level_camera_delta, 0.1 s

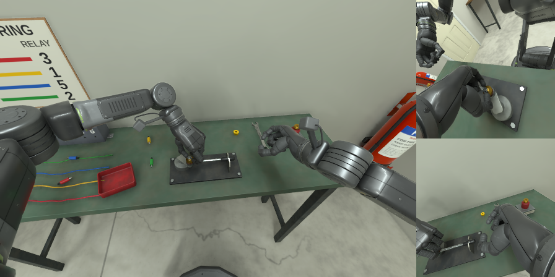R 152 398 360, -71 64 28, 37 0 93, 15, tips 17 26 106, 17 68 108, 6 44 74, -10 40 66, -22 39 60. L -59 481 364, 1 100 -1, -81 1 59, 8, tips 18 -31 106, 18 -64 108, 6 -43 74, -10 -40 65, -21 -38 59. Head 2 45. Camera 1406, 0 72 69, 100 0 0

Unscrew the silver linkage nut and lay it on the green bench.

R500501500t500500500i500500500m500500499r500500500l500500500 L501500498501552500499t500500499i500501500m500500500r500500501l500499501 E500500
